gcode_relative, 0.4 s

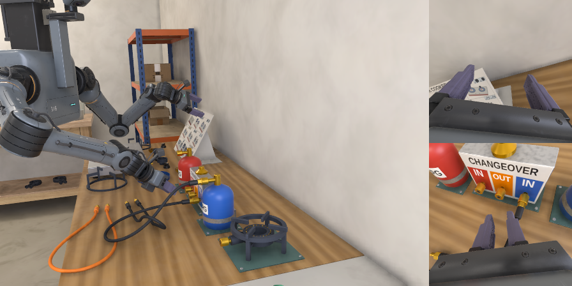R 495 -67 909, 47 59 -65, 79 -61 2, 25. L 529 464 1143, 72 54 -43, 22 -77 -60, 94. Base. Camera 806 -1256 1344, -12 97 -21, 99 11 -3

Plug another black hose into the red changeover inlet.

T1 G91 G1 X-24.2 Y4.4 Z-0.7 A-1.0 B0.7 C16.9 S25.3
